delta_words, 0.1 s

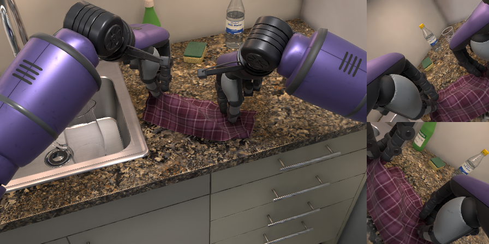R 107 686 797, 0 100 -1, -12 1 99, 16, tips 27 61 218, 41 103 220, 11 103 220, -17 71 116, -37 68 104. L -94 591 801, 5 99 16, -30 17 -94, 0, tips 26 -69 219, 42 -90 219, 12 -90 219, -18 -75 98, -39 -73 89. Camera 713, -3 67 74, 100 4 0

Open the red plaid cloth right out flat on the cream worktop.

R right 1 down 5 near 1 tipnear 1 close 10t500506500i500494500m500494500r500500500l500500500 L right 0t502478493i497510496m499510495r500499500l501500500
